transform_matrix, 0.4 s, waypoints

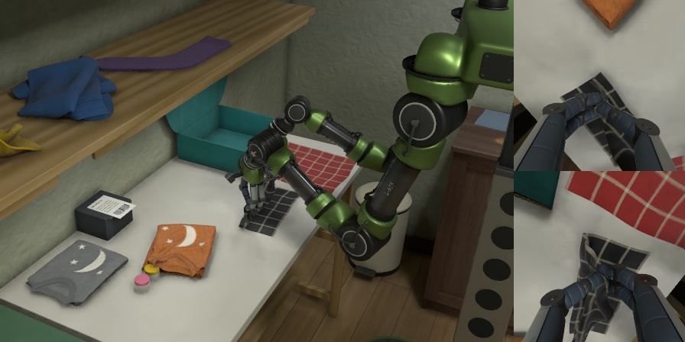R 584 -87 70, 0 0 -100, -87 -48 0, 0, tips 0 -3 141, 12 7 145, -12 8 145. L 559 96 70, -1 0 -100, 86 -52 0, 0, tips 0 4 141, 12 -5 144, -12 -7 144. Base. Camera -133 1438 1040, 39 -78 -49, -89 -46 3
right matrix: 0.485 -0.875 -0.005 0.584 -0.875 -0.485 0.001 -0.087 -0.003 0.004 -1.000 0.070; gripper: 0.000; thumb: 0.000 -0.003 0.141; index: 0.012 0.007 0.145; middle: -0.012 0.008 0.145
left matrix: 0.515 0.857 -0.007 0.559 0.857 -0.515 -0.001 0.096 -0.004 -0.005 -1.000 0.070; gripper: 0.000; thumb: 0.000 0.004 0.141; index: 0.012 -0.005 0.144; middle: -0.012 -0.007 0.144
base: 0.000 0.000 0.000

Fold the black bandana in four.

right matrix: 0.485 -0.875 -0.003 0.623 -0.875 -0.485 0.001 -0.083 -0.002 0.002 -1.000 0.081; thumb: 0.000 0.010 0.134; index: 0.012 -0.006 0.138; middle: -0.012 -0.004 0.139
left matrix: 0.522 0.853 -0.004 0.605 0.853 -0.522 0.000 0.101 -0.002 -0.003 -1.000 0.081; thumb: 0.000 -0.009 0.134; index: 0.012 0.006 0.139; middle: -0.012 0.005 0.139
base: 0.000 0.001 0.000
